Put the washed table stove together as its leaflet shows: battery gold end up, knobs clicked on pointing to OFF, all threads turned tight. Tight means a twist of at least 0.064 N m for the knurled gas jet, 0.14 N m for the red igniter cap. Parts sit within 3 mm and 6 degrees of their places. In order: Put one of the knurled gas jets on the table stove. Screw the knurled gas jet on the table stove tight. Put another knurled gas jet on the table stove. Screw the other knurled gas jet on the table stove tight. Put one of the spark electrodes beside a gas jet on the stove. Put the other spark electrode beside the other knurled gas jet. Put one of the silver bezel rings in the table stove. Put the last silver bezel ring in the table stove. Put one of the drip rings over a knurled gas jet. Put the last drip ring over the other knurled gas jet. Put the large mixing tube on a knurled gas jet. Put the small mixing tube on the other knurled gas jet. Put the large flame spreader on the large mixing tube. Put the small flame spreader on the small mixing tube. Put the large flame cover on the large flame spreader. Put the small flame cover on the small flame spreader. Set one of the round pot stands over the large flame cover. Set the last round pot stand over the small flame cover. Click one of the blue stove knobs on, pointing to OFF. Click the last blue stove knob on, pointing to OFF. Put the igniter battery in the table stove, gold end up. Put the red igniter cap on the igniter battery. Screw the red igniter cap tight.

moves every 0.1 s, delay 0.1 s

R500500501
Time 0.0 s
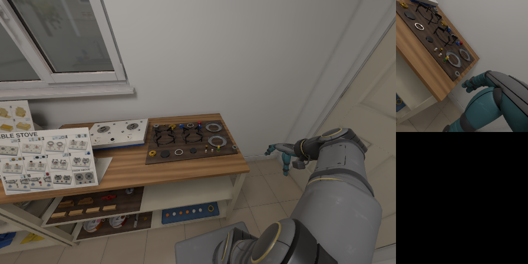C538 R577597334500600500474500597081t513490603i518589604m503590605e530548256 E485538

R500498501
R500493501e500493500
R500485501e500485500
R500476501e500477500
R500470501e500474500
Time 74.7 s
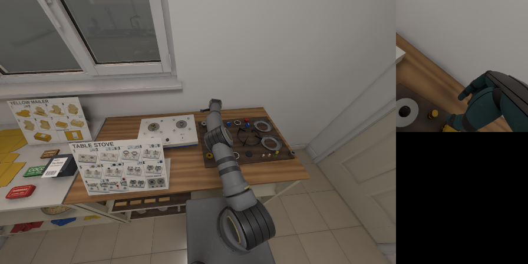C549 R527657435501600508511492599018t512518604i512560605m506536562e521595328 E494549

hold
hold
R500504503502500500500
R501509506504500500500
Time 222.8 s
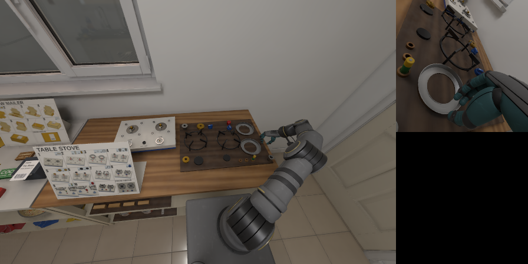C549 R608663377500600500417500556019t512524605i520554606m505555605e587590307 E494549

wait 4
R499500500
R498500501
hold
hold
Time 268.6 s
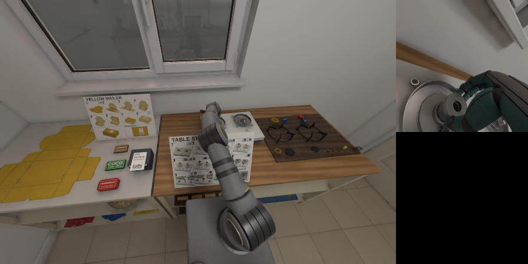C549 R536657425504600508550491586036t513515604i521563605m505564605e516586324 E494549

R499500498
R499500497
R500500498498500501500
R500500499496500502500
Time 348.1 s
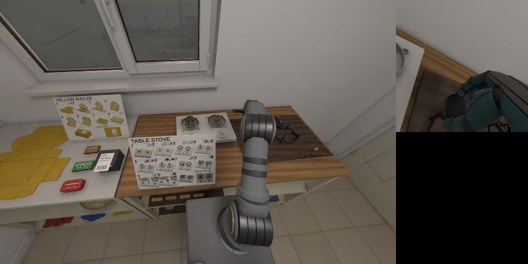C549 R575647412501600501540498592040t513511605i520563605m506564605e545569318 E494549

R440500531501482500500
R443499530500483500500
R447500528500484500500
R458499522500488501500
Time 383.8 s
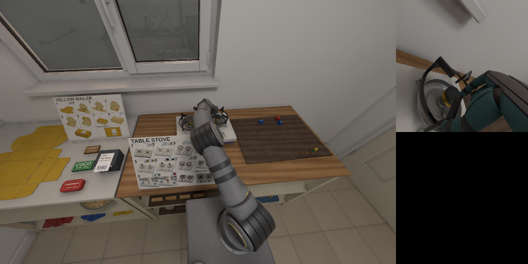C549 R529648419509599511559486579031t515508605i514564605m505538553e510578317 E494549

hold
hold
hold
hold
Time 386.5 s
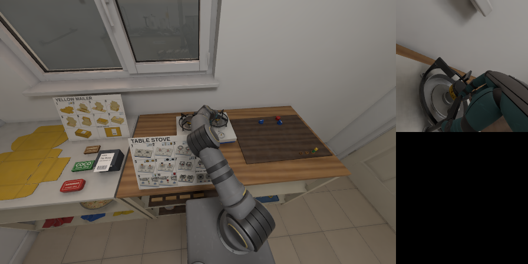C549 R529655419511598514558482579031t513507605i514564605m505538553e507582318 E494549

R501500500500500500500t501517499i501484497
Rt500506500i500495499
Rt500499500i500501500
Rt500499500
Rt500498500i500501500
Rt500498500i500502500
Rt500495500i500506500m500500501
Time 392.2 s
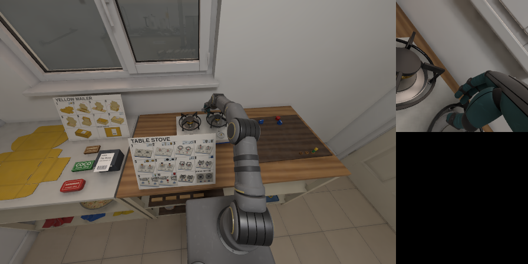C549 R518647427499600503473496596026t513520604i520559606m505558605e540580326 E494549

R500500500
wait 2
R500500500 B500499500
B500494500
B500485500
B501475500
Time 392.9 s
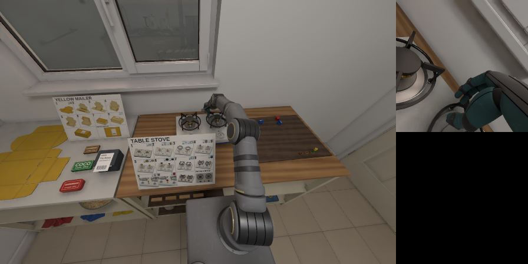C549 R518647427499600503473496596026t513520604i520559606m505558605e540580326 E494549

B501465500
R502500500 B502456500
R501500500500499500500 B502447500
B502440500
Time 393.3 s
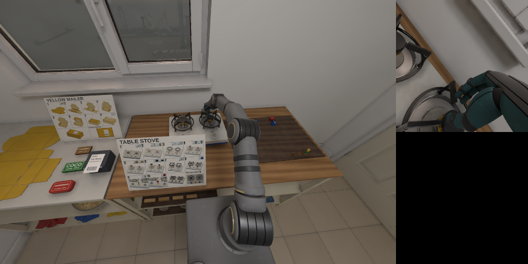C549 R518647427499600503473496596026t513520604i520559606m505558605e541580326 E494549

B502434500
B502430500
B502427500
B502425500
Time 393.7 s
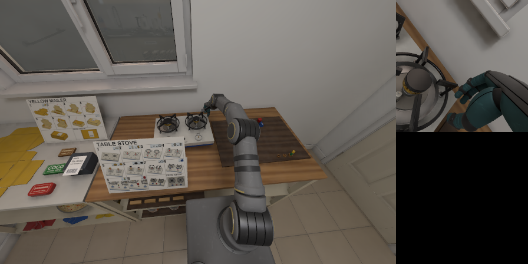C549 R518647427499600503473496596026t513520604i520559606m505558605e537581326 E494549

R501499499 B502424500
B502425500
B502428500
B503432500
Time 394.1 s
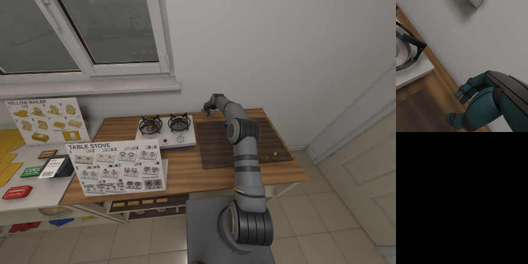C549 R518647427499600503473496596026t513520604i520559606m505558605e536580325 E494549

B502437500
B502443500
B501450500
B501459500
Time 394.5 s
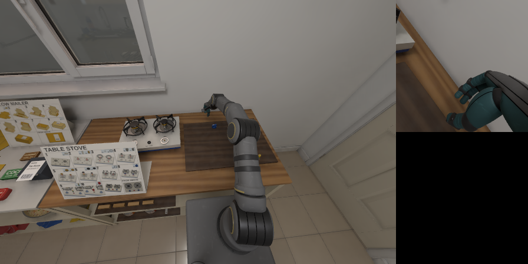C549 R518647427499600503473496596026t513520604i520559606m505558605e537580326 E494549

B501468500
B501478500
B501488500
hold
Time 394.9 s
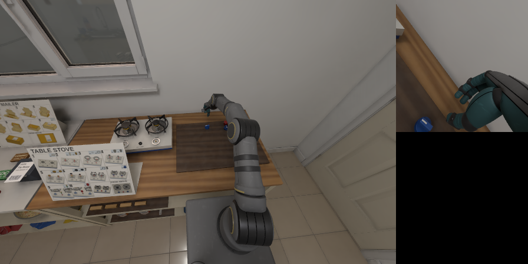C549 R518647427499600503473496596026t513520604i520559606m505558605e539580326 E494549

hold
hold
hold
R501501500
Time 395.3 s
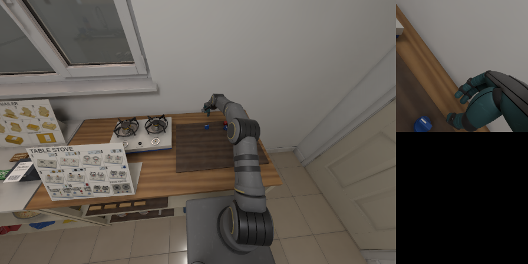C549 R518647427499600503473496596026t513520604i520559606m505558605e540580326 E494549

R501507500
R502517500
R503532500
R504545500
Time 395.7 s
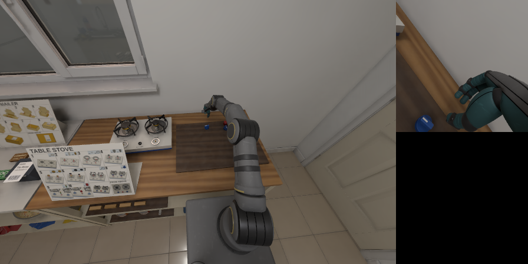C549 R518650427499600503473496596026t513520604i520559606m505558605e540581326 E494549

R504553499
R503553499
R502545499
R501536500
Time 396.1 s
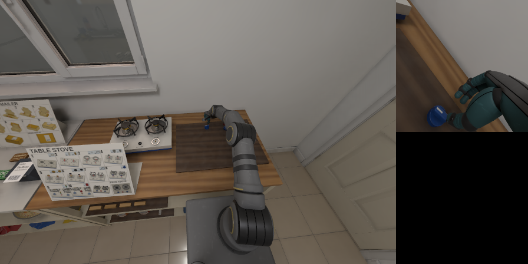C549 R519665427499600503473497596026t513520604i520559606m505558605e541589329 E494549

R501524500
R500516500
R500509500
hold
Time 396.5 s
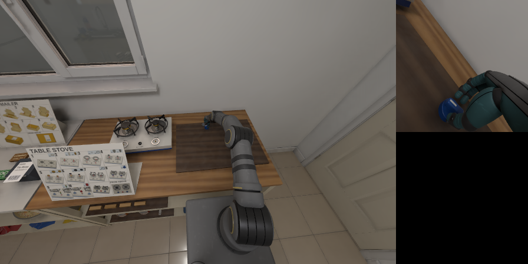C549 R519676426499600503473497596026t513520604i520559606m505558605e541595331 E494549

hold
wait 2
Rt500505500i500494500m500495500
hold
Rt500505500i500494500m500495500
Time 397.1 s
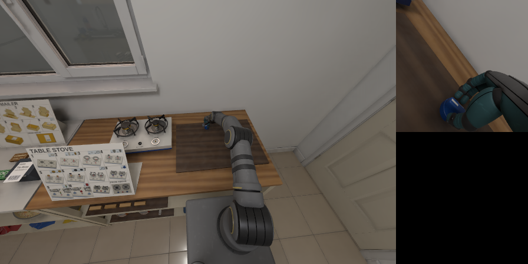C549 R519677427499600503473496596026t513520604i520559606m505558605e541596331 E494549

Rt500504500i500494500m500495500
Rt500503500i500494500m500495500
Rt500504500i500494500m500495500
Rt500504500i500493499m500495500
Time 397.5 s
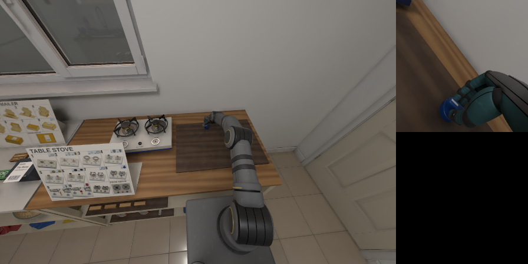C549 R519677427499600503473496596012t513526604i520550606m505551605e541596331 E494549

Rt500499500i500498499m500497500
Rt500506498i499496498m500498498
Rt501513496i498494498m500496497
Rt502518493i498492497m499494496
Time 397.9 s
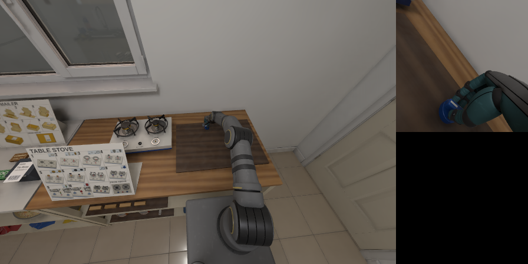C549 R519677427499600503473496596010t513525605i520547605m505548606e541596331 E494549

Rt502517494
Ri498491497m499493497
hold
hold
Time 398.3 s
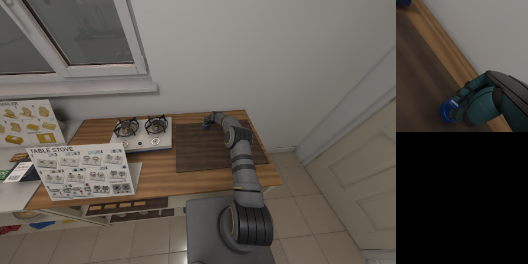C549 R519677427499600503473496596007t513528604i520547606m505548605e541596331 E494549

hold
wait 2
R501487500
R501473500
R501453500
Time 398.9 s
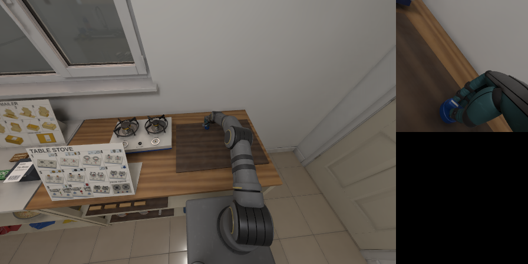C549 R519676427499600503473497596007t513528604i520547606m505548605e541596331 E494549

R501441499
R504433496
R508434492500502500500
R511449489500508500500
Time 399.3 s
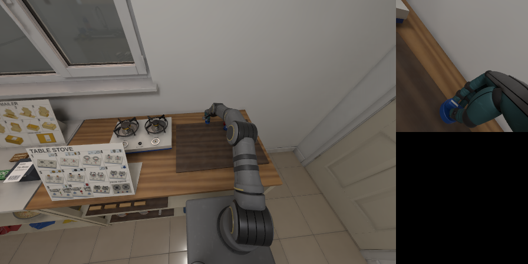C549 R519661427499600504473496596007t513528604i520547606m505548605e541585328 E494549

R512468488500515500500
R511484487499520500500
R513491487499523500500
R514494486499524500500
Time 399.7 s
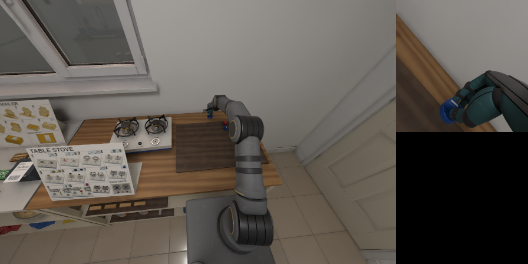C549 R523645423499600504483496598007t513528604i520547606m505548605e539573322 E494549

R516496485500524500500
R516497484500524500500
R517498483500524500500
R518499483500525500500
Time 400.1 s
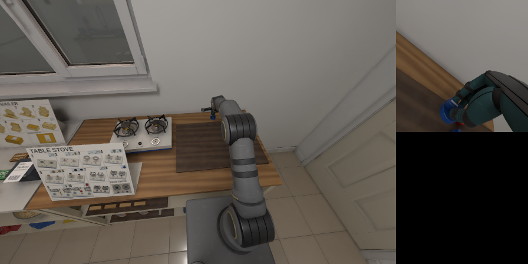C549 R528644418500600504514496599007t513528604i520547606m505548605e531567317 E494549

R518499483500525499500
R518499483500524499500
R518499483500524499500
R518500482500524500500
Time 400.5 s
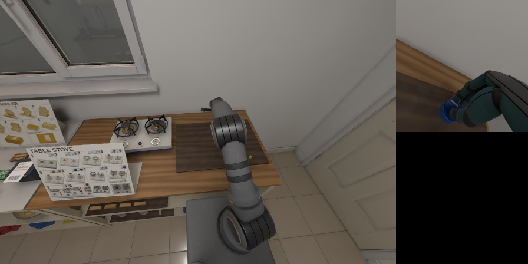C549 R534643412501600504541496591007t513528604i520547606m505548605e523566313 E494549

R518500482499524500500
R517500482499524500500
R518500483499524499500
R518500483500524499500
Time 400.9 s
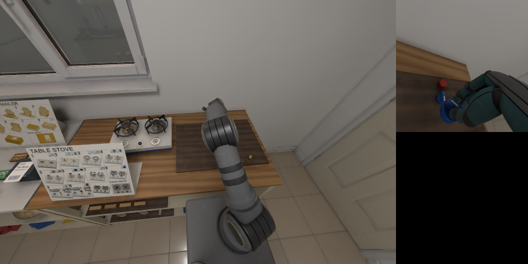C549 R540643406501600503565497576007t513528604i520547606m505548605e517566311 E494549

R518500483500524500500
R517500482500524500500
R517500482499524500500
R518500482499524500500
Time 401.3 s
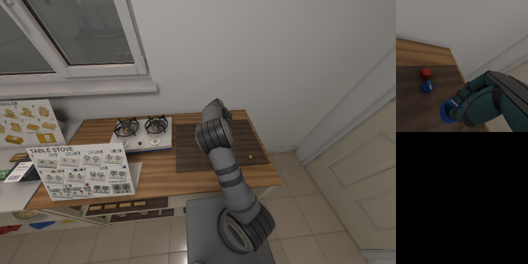C549 R546643400502600503584497554007t513528604i520547606m505548605e513567310 E494549

R518500483500524500500i498490496
R517500483500523500500
R516500484500522499500
R513499488499517500500
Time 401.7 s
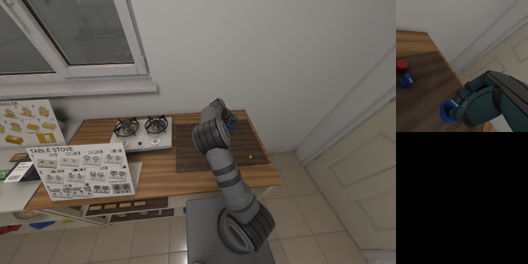C549 R552643394503600502596497529007t513528604i520547606m505548605e512569311 E494549

R510500492499512500500
R506500496499507500500
R503500498
hold
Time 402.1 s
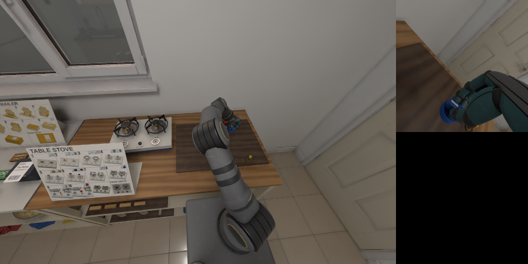C549 R555643390503600501599497512007t512528604i520547606m505548605e512570312 E494549

hold
hold
B500502500
B500507500
B500516500
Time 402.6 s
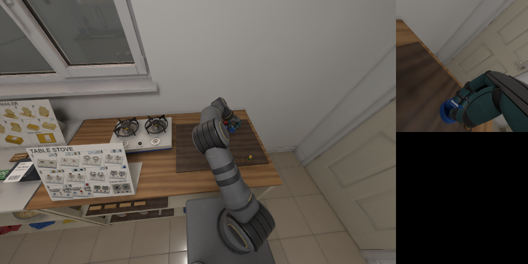C549 R555643390503600500599497511007t512528604i520547606m505548605e512570312 E494549

B500526500
B500535500
B500543500
B499551501
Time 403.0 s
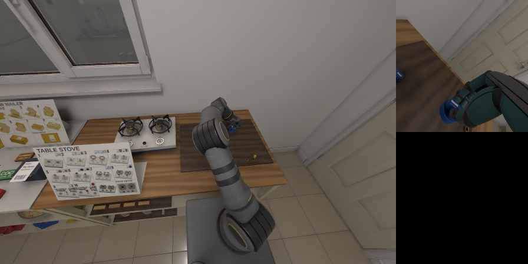C549 R555643390503600500599497512007t512528604i520547606m505548605e511570312 E494549

B499558501
B499564500
B500568500
B500572500
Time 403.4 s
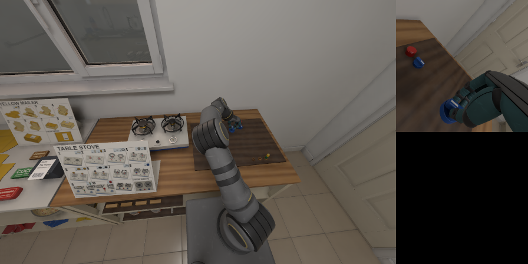C549 R555643390503600500599497512007t512528604i520547606m505548605e508570312 E494549

B500575501
B499577501
B499577501
B499576500
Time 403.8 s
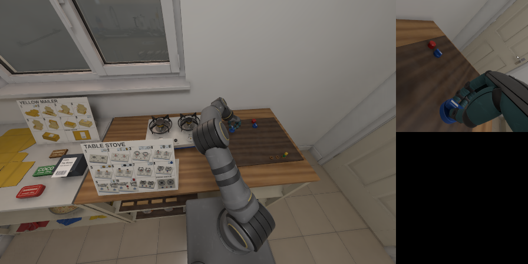C549 R555643390503600500599497512007t512528604i520547606m505548605e512570312 E494549

Rm500494498 B500574500
B500571500
B500566501
B499561501
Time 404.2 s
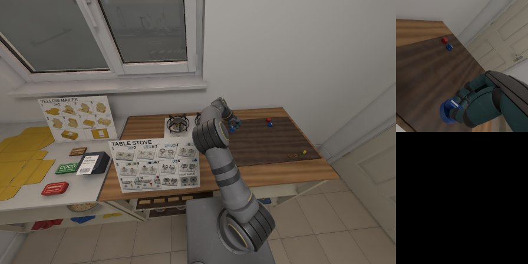C549 R556643390503600500599497511007t512528604i520547606m505548605e512570312 E494549

B500555500
B500548500
B500540500
B499532500
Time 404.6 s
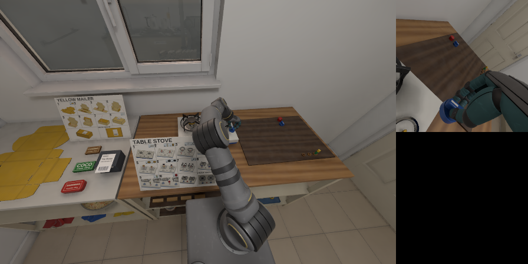C549 R556643390504600500599496511007t512528604i520547606m505548605e512570312 E494549

B500523500
B500514500
hold
hold
